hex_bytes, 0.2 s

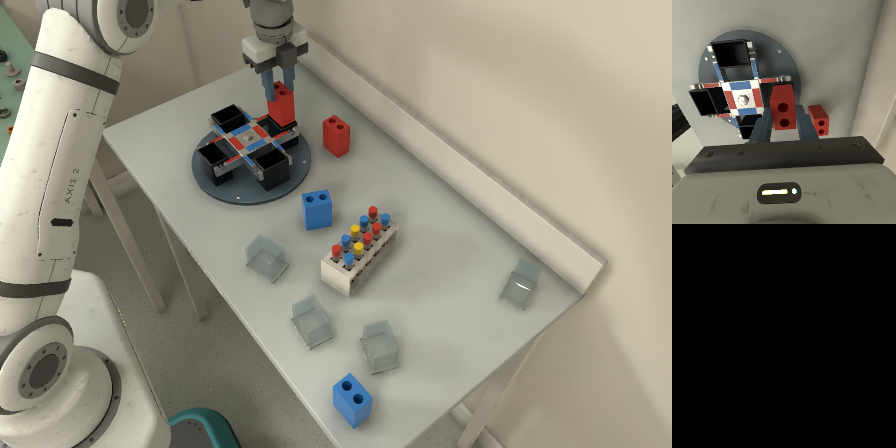R -105 676 861, 0 100 0, 79 0 61, 32. Base. Camera 818, 0 79 62, 100 -1 0

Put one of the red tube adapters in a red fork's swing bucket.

8037FE83A800800800C9E800800800
